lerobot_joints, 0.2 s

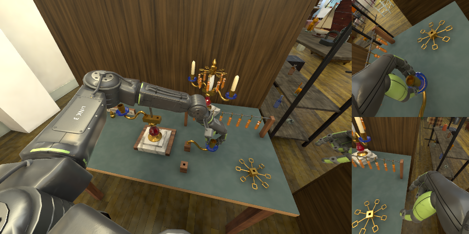R joints 60 72 -51 101 90 -55 34, 519 -303 201, 0 50 -87, 100 0 0, 34, tips 15 13 124, 16 80 126, 6 43 74, -10 40 66, -21 39 59. L joints 95 30 -109 95 87 -40 8, 505 32 89, -1 6 -100, -52 85 6, 25, tips 16 -27 124, 24 -67 126, 6 -66 125, -10 -43 56, -22 -42 51. Torso joints 348. Base. Head 24 42. Camera 99 32 574, 68 30 -67, 41 -91 0
{"right_j1.pos": 59.8, "right_j2.pos": 72.2, "right_j3.pos": -51.3, "right_j4.pos": 101.1, "right_j5.pos": 90.0, "right_j6.pos": -55.3, "right_j7.pos": 34.1, "right_grip.pos": 35, "right_thumb_x.pos": 15.3, "right_thumb_y.pos": 12.7, "right_thumb_z.pos": 124.4, "right_index_x.pos": 15.6, "right_index_y.pos": 80.3, "right_index_z.pos": 125.7, "right_middle_x.pos": 6.2, "right_middle_y.pos": 43.2, "right_middle_z.pos": 74.2, "right_ring_x.pos": -10.3, "right_ring_y.pos": 40.5, "right_ring_z.pos": 66.0, "right_little_x.pos": -21.5, "right_little_y.pos": 39.3, "right_little_z.pos": 59.4, "left_j1.pos": 95.2, "left_j2.pos": 30.1, "left_j3.pos": -109.0, "left_j4.pos": 95.3, "left_j5.pos": 87.0, "left_j6.pos": -40.1, "left_j7.pos": 8.3, "left_grip.pos": 26, "left_thumb_x.pos": 15.9, "left_thumb_y.pos": -27.1, "left_thumb_z.pos": 124.1, "left_index_x.pos": 24.0, "left_index_y.pos": -67.2, "left_index_z.pos": 125.6, "left_middle_x.pos": 6.2, "left_middle_y.pos": -66.1, "left_middle_z.pos": 124.8, "left_ring_x.pos": -10.3, "left_ring_y.pos": -42.7, "left_ring_z.pos": 56.2, "left_little_x.pos": -21.9, "left_little_y.pos": -41.8, "left_little_z.pos": 51.2, "t1.pos": 348.0, "forward.pos": 0.0, "left.pos": 0.0, "turn_left.pos": 0.0, "pan.pos": 23.9, "tilt.pos": 41.9}

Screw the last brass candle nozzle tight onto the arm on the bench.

{"right_j1.pos": 59.5, "right_j2.pos": 72.1, "right_j3.pos": -51.4, "right_j4.pos": 101.1, "right_j5.pos": 89.9, "right_j6.pos": -55.0, "right_j7.pos": 34.1, "right_grip.pos": 35, "right_thumb_x.pos": 15.4, "right_thumb_y.pos": 12.8, "right_thumb_z.pos": 124.5, "right_index_x.pos": 15.6, "right_index_y.pos": 80.3, "right_index_z.pos": 125.7, "right_middle_x.pos": 6.2, "right_middle_y.pos": 43.3, "right_middle_z.pos": 74.3, "right_ring_x.pos": -10.3, "right_ring_y.pos": 40.6, "right_ring_z.pos": 65.5, "right_little_x.pos": -21.2, "right_little_y.pos": 39.3, "right_little_z.pos": 59.2, "left_j1.pos": 94.0, "left_j2.pos": 29.7, "left_j3.pos": -107.7, "left_j4.pos": 100.3, "left_j5.pos": 67.7, "left_j6.pos": -46.3, "left_j7.pos": 38.5, "left_grip.pos": 30, "left_thumb_x.pos": 16.0, "left_thumb_y.pos": -25.0, "left_thumb_z.pos": 124.1, "left_index_x.pos": 24.2, "left_index_y.pos": -70.0, "left_index_z.pos": 125.4, "left_middle_x.pos": 6.2, "left_middle_y.pos": -68.8, "left_middle_z.pos": 124.7, "left_ring_x.pos": -10.4, "left_ring_y.pos": -43.0, "left_ring_z.pos": 56.1, "left_little_x.pos": -21.3, "left_little_y.pos": -41.1, "left_little_z.pos": 51.4, "t1.pos": 350.0, "forward.pos": -0.1, "left.pos": -0.1, "turn_left.pos": 0.0, "pan.pos": 23.9, "tilt.pos": 41.9}
